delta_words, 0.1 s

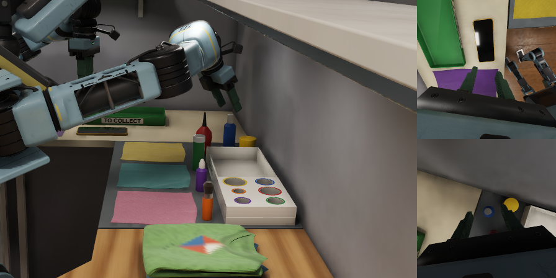R 73 332 1507, 42 86 29, 59 -1 -81, 62. L -342 300 1603, 0 100 0, -19 0 -98, 40. Base. Camera 1239, 1 28 96, 100 -5 0

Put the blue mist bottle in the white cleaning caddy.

R right 3 down 7 tipaway 0 L right 0 B500500500
